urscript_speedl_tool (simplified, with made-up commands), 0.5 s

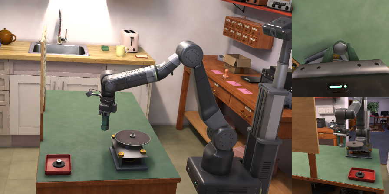R -119 688 1570, -1 100 0, 13 0 99, 36. Base. Camera 798, 3 32 95, 99 -10 0

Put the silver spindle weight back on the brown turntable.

speedl(in_tool([-0.208, -0.046, -0.054, 0.00, 0.00, 0.00]), a=5)
rq_move(204)
set_base([0.000, 0.000, 0.000])
